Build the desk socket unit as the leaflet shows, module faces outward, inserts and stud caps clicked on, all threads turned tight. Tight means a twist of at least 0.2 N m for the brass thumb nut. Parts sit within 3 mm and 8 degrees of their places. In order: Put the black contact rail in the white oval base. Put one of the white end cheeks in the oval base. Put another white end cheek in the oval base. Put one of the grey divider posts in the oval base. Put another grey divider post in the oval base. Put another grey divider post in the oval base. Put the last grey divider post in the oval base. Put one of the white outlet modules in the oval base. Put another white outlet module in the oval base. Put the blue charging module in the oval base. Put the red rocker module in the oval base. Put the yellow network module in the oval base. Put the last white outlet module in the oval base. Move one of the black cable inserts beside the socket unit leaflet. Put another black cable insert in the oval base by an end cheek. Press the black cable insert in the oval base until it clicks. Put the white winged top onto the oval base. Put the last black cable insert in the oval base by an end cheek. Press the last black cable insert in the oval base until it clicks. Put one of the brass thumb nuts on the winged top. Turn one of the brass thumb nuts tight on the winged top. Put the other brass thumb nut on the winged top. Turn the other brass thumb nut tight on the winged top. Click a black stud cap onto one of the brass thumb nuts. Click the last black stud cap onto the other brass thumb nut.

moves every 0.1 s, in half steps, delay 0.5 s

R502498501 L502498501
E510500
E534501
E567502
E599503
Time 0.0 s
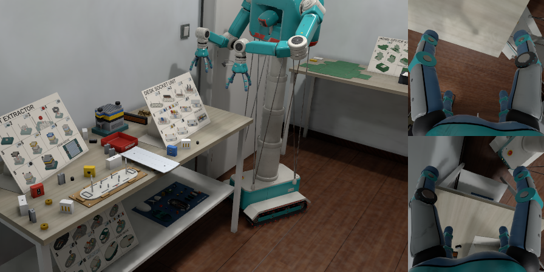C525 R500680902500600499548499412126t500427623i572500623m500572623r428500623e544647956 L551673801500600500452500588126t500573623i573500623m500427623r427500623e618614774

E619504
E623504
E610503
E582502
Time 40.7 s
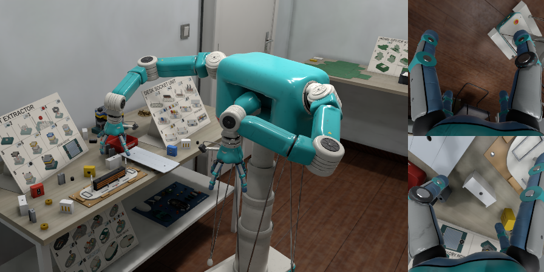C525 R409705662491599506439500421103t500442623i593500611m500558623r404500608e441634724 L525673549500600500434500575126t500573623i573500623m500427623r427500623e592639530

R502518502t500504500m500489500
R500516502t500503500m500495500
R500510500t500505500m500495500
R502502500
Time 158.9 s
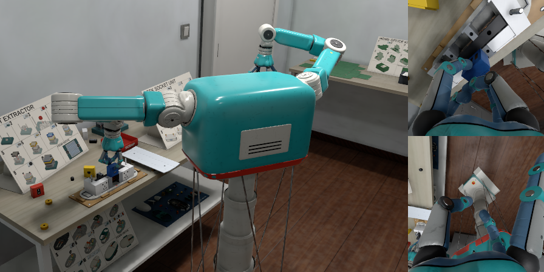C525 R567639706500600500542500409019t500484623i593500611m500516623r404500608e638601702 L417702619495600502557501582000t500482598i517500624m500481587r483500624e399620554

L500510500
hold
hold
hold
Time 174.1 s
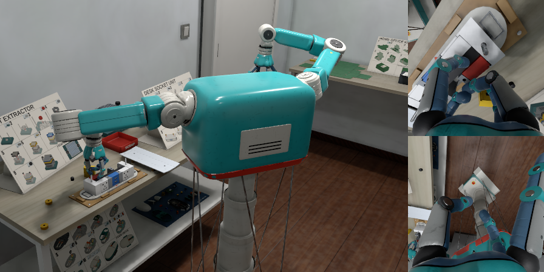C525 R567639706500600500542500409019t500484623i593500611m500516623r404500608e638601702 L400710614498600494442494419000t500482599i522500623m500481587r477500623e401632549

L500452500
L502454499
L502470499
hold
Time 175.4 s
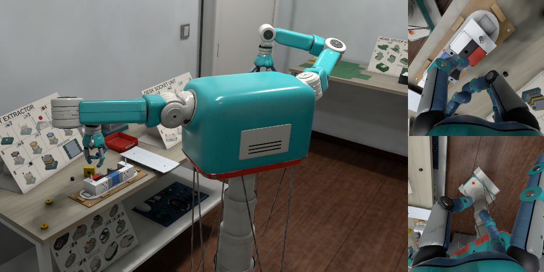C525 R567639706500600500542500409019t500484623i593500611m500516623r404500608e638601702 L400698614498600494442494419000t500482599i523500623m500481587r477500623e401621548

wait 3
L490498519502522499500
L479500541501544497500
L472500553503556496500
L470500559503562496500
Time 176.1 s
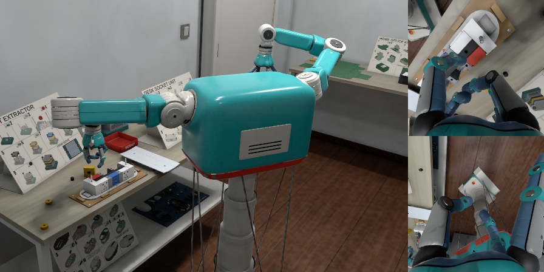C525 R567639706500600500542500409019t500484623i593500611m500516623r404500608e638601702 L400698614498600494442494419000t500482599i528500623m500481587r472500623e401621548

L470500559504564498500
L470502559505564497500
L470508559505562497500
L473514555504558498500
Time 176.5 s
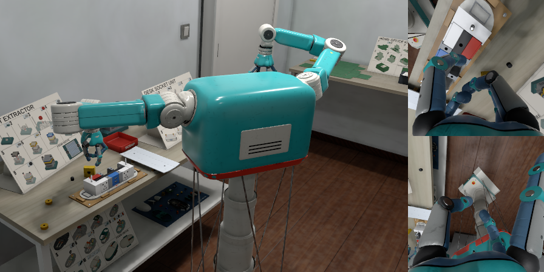C525 R567639706500600500542500409019t500484623i593500611m500516623r404500608e638601702 L397698619499600495426496433000t500482599i528500623m500481587r472500623e400626551

L483526536503540501500
L493532513503518501500
L500522500
hold
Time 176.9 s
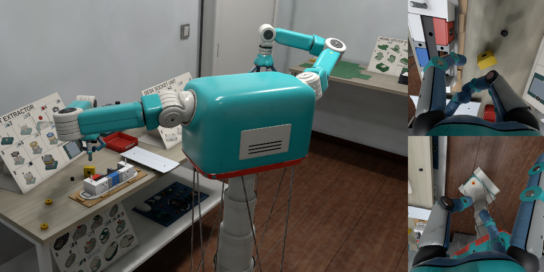C525 R567639706500600500542500409019t500484623i593500611m500516623r404500608e638601702 L391699633500600498404500474000t500482599i528500623m500481587r472500623e398636561

hold
hold
L502520495
L505540493499500503500
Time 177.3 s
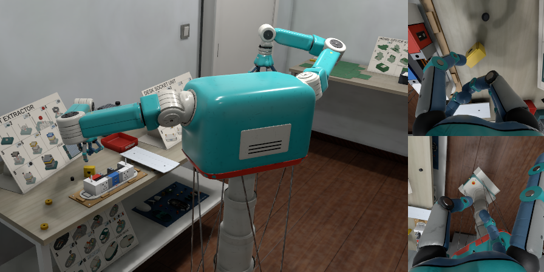C525 R567639706500600500542500409019t500484623i593500611m500516623r404500608e638601702 L387705639500600500400500498000t500482599i528500623m500481587r472500623e398642568

L506538494
L502524499
L499520498
L501518497
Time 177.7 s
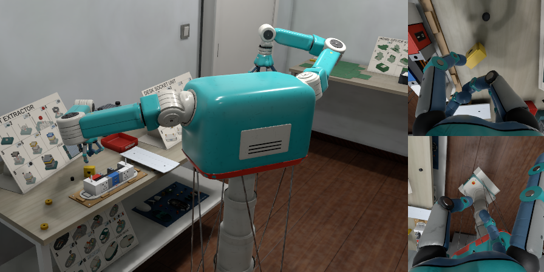C525 R567639706500600500542500409019t500484623i593500611m500516623r404500608e638601702 L387705639500600500400500497000t500483598i528500623m500481587r472500623e399642568

L502510499
hold
hold
hold
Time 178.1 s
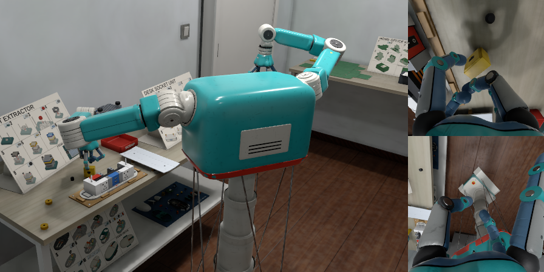C525 R567639706500600500542500409019t500484623i593500611m500516623r404500608e638601702 L388713639499600500400499498000t500482599i528500623m500481587r472500623e399646568

Li497500501r503500501
hold
Li497500501r503500501
Li497500501r503500501
Li496500501r504500501
Li496500500r504500500
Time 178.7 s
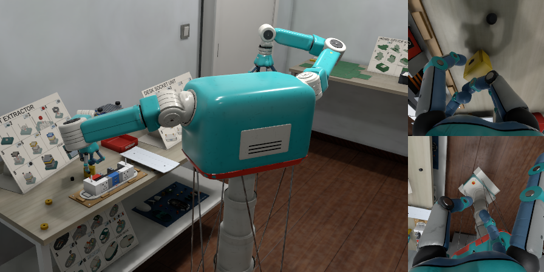C525 R567639706500600500542500409019t500484623i593500611m500516623r404500608e638601702 L388716639499600499400499498000t500482599i528500623m500481587r472500623e400647569

Li495500499r506500499
Li494500499r506500499
Li494500499r506500499
Li495500499r505500499
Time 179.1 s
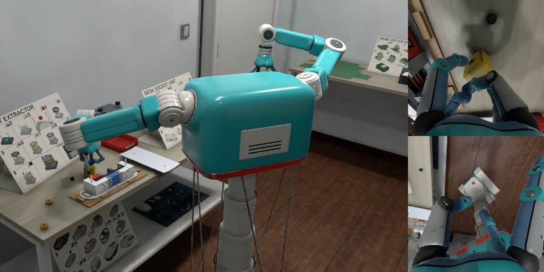C525 R567639706500600500542500409019t500484623i593500611m500516623r404500608e638601702 L388716639499600499400499498000t500483598i525500625m500481587r475500625e400647569

hold
Li495500498r506500498
L501494497500502500500i493500497r507500497
L501474497500506500500r508500497
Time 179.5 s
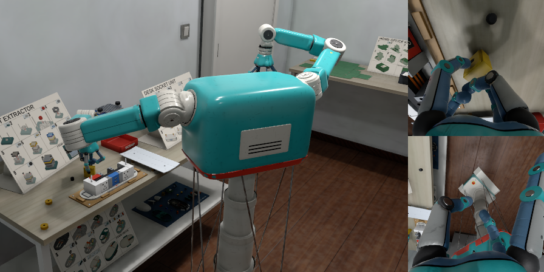C525 R567639706500600500542500409019t500484623i593500611m500516623r404500608e638601702 L388716639499600499400499498000t500482599i519500624m500481587r481500624e400647569

L502452499500514500500i493500497
L511440494503540501500i492500497r508500497
L518438486503564501500
L520448483504576498500
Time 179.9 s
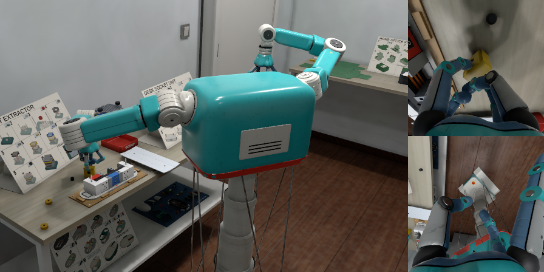C525 R567639706500600500542500409019t500484623i593500611m500516623r404500608e638601702 L388716639499600499400499498000t500483599i517500624m500481587r483500624e400647569

L521460484504578498500
L521468484502578499500
L519468485503578501500
L519468485504578500500
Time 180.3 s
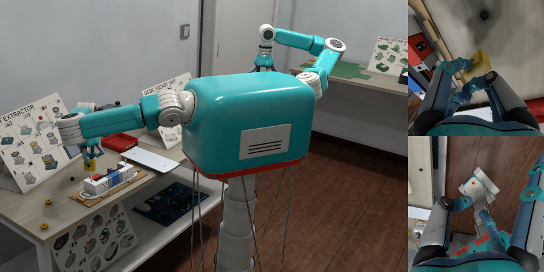C525 R567639706500600500542500409019t500484623i593500611m500516623r404500608e638601702 L390706638499600501402498519000t500482598i517500624m500481587r484500624e399642567

L520470483504578500500
L524476481504578500500
L526480482504578500500
L528488481503578501500
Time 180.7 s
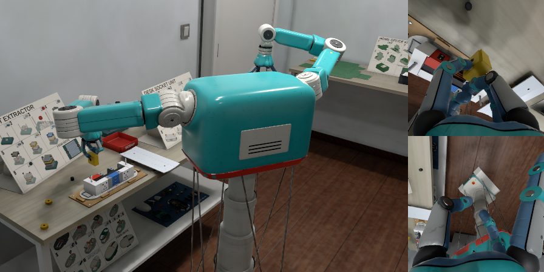C525 R567639706500600500542500409019t500484623i593500611m500516623r404500608e638601702 L394698634500600503429498570000t500482599i517500624m500481587r484500624e398634562

L529492478504580503500
L534498475505578502500
L534504475505574502500
L525522482504556500500
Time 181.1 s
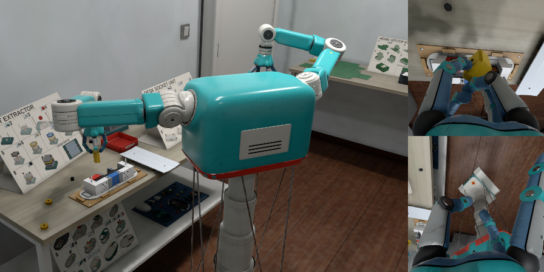C525 R567639706500600500542500409019t500484623i593500611m500516623r404500608e638601702 L399692631502600505480495598000t500482598i517500624m500481587r484500624e398627557

L511536492503536501500
L504528495502516499500
L501508497500504500500
hold
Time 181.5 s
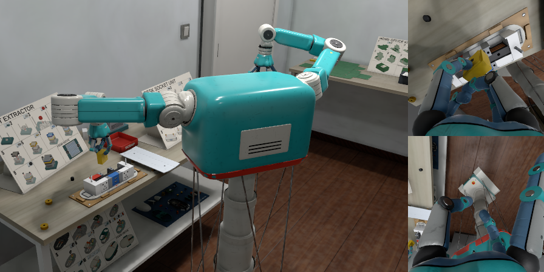C525 R567639706500600500542500409019t500484623i593500611m500516623r404500608e638601702 L406692626504600506537492593000t500482598i517500624m500481587r484500624e400620553

hold
L500498500503500501500
L498500501504500500500
L499508498
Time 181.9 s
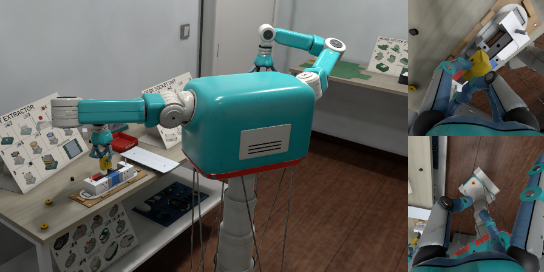C525 R567639706500600500542500409019t500484623i593500611m500516623r404500608e638601702 L408698624506600507557491581000t500482598i517500624m500481587r484500624e400622552

L501516497
L500514500
L500508500
L498502496
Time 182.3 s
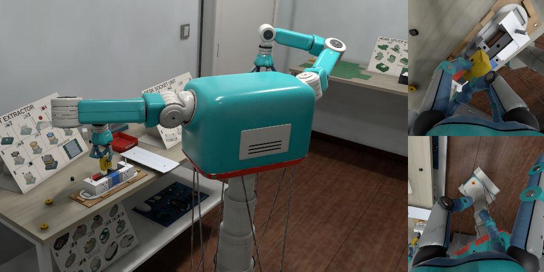C525 R567639706500600500542500409019t500484623i593500611m500516623r404500608e638601702 L408698624505600508558490581000t500482598i517500624m500481587r484500624e400622552

L498498492
L498496496499500503500
L502498499496500505500
L504500503491500505500
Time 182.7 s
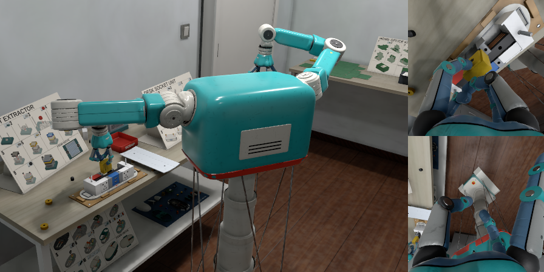C525 R567639706500600500542500409019t500484623i593500611m500516623r404500608e638601702 L408701624505599509557490581000t500482598i517500624m500481587r484500624e400624551

L506500506488500507500
L503500505492500506500
hold
L498496501
